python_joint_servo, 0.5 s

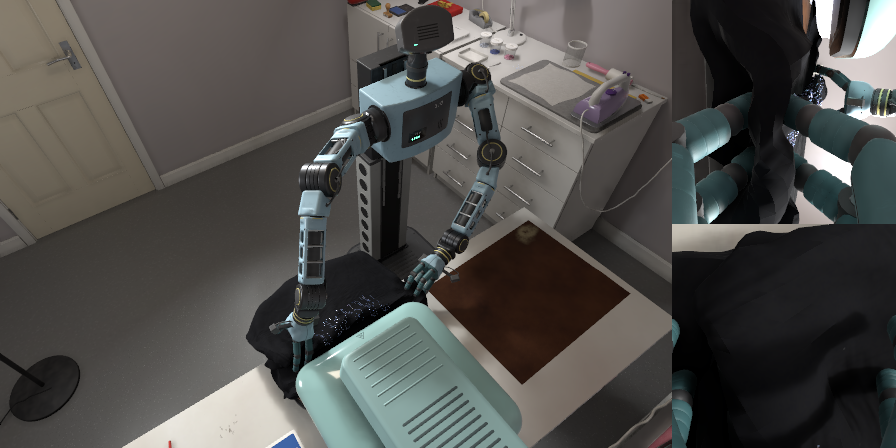R joints -65 126 -5 58 -50 40 -13, 405 -704 840, -3 -37 -93, -100 8 0, 112, tips 18 -66 131, 19 66 131, -19 67 131, -19 -64 132. L joints 62 -16 -119 46 -113 -23 14, 447 -302 836, 22 -96 -19, 4 -19 98, 0, tips 18 0 128, 19 -16 129, -19 -18 130, -19 0 128. Torso joints 695. Camera 995 -824 1991, -59 31 -74, 53 85 -7
right.servo_j([-1.134, 2.200, -0.087, 1.011, -0.866, 0.697, -0.224])
right.gripper.move(0.112)
right.move_thumb(0.018, -0.066, 0.131)
right.move_index(0.019, 0.066, 0.131)
right.move_middle(-0.019, 0.067, 0.131)
right.move_ring(-0.019, -0.064, 0.132)
left.servo_j([1.073, -0.275, -2.085, 0.798, -1.976, -0.403, 0.236])
left.gripper.move(0.000)
left.move_thumb(0.018, 0.000, 0.128)
left.move_index(0.019, -0.016, 0.129)
left.move_middle(-0.019, -0.018, 0.130)
left.move_ring(-0.019, 0.000, 0.128)
torso.move(0.695)

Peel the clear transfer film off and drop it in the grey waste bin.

right.servo_j([-1.159, 2.207, -0.074, 0.990, -0.860, 0.712, -0.229])
right.move_thumb(0.018, -0.066, 0.132)
right.move_middle(-0.019, 0.066, 0.132)
right.move_ring(-0.019, -0.064, 0.131)
left.servo_j([1.074, -0.278, -2.087, 0.793, -1.977, -0.404, 0.241])
left.gripper.move(0.016)
left.move_thumb(0.018, 0.017, 0.132)
left.move_index(0.019, -0.015, 0.131)
left.move_middle(-0.019, -0.015, 0.131)
left.move_ring(-0.019, 0.019, 0.132)
